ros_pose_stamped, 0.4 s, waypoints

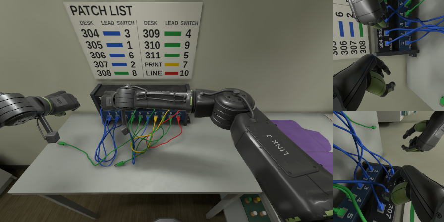R 554 227 985, 76 0 -65, 0 100 -1, 4, tips 16 33 124, 16 59 125, 6 44 70, -10 41 61, -21 39 56. L 492 411 1005, 43 56 -71, -80 60 -1, 11, tips 15 -28 124, 15 -66 125, 6 -43 74, -10 -40 66, -22 -39 59. Base. Head 0 42. Camera 105 4 1351, 75 0 -66, 0 -100 0
right_pose: {position: {x: 0.5544, y: 0.2268, z: 0.9846}, orientation: {x: -0.003, y: 0.907, z: -0.001, w: 0.420}}
right_gripper: {position: 0.0038}
right_thumb: {thumb_x: 0.0163, thumb_y: 0.0326, thumb_z: 0.1243}
right_index: {index_x: 0.0158, index_y: 0.0586, index_z: 0.1252}
right_middle: {middle_x: 0.0064, middle_y: 0.0442, middle_z: 0.0703}
right_ring: {ring_x: -0.0101, ring_y: 0.0410, ring_z: 0.0612}
right_little: {little_x: -0.0211, little_y: 0.0388, little_z: 0.0560}
left_pose: {position: {x: 0.4924, y: 0.4114, z: 1.0045}, orientation: {x: -0.414, y: 0.827, z: 0.167, w: 0.342}}
left_gripper: {position: 0.0110}
left_thumb: {thumb_x: 0.0153, thumb_y: -0.0284, thumb_z: 0.1238}
left_index: {index_x: 0.0152, index_y: -0.0657, index_z: 0.1250}
left_middle: {middle_x: 0.0059, middle_y: -0.0432, middle_z: 0.0736}
left_ring: {ring_x: -0.0096, ring_y: -0.0403, ring_z: 0.0657}
left_little: {little_x: -0.0215, little_y: -0.0388, little_z: 0.0594}
base: {forward: 0.0000, left: 0.0000, turn_left: 0.000}
head: {pan: 0.000, tilt: 0.726}

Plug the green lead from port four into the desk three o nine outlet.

right_pose: {position: {x: 0.5389, y: 0.2223, z: 0.9973}, orientation: {x: -0.003, y: 0.907, z: -0.001, w: 0.421}}
right_gripper: {position: 0.0164}
right_thumb: {thumb_x: 0.0154, thumb_y: 0.0247, thumb_z: 0.1243}
right_index: {index_x: 0.0152, index_y: 0.0681, index_z: 0.1250}
right_middle: {middle_x: 0.0064, middle_y: 0.0444, middle_z: 0.0730}
right_ring: {ring_x: -0.0102, ring_y: 0.0391, ring_z: 0.0652}
right_little: {little_x: -0.0215, little_y: 0.0389, little_z: 0.0597}
left_pose: {position: {x: 0.4845, y: 0.3993, z: 0.9985}, orientation: {x: -0.505, y: 0.776, z: 0.177, w: 0.334}}
left_gripper: {position: 0.0071}
left_thumb: {thumb_x: 0.0152, thumb_y: -0.0337, thumb_z: 0.1225}
left_index: {index_x: 0.0155, index_y: -0.0590, index_z: 0.1238}
left_middle: {middle_x: 0.0057, middle_y: -0.0433, middle_z: 0.0733}
left_ring: {ring_x: -0.0096, ring_y: -0.0404, ring_z: 0.0652}
left_little: {little_x: -0.0212, little_y: -0.0389, little_z: 0.0590}
base: {forward: -0.0005, left: 0.0002, turn_left: 0.001}
